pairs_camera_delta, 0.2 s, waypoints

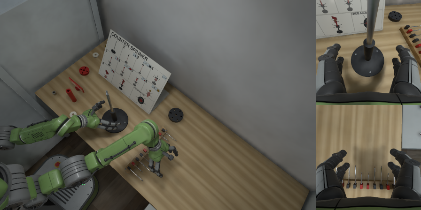R 36 266 956, 32 66 68, -61 69 -38, 103, tips 18 -60 147, 18 59 147, -18 59 147, -18 -59 147. L -252 51 1064, 58 -14 80, 61 73 -31, 126, tips 18 74 146, 18 -74 146, -18 -74 147, -18 73 147. Base. Camera 1938, 8 -42 -90

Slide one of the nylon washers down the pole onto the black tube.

R: position x=+0 y=+0 z=+0 rotation rx=+0.4 ry=+0.4 rz=+0.8 grip=-1 thumb thumb_x=+0 thumb_y=+0 thumb_z=+0 index index_x=+0 index_y=+0 index_z=+0 middle middle_x=+0 middle_y=+0 middle_z=+0 ring ring_x=+0 ring_y=+0 ring_z=+0 | L: position x=-47 y=+32 z=-36 rotation rx=+0.0 ry=+0.2 rz=+0.4 index index_x=+0 index_y=+0 index_z=+0 middle middle_x=+0 middle_y=+0 middle_z=+0 ring ring_x=+0 ring_y=+0 ring_z=+0 | base forward=+0 left=+0 turn_left=+0.0
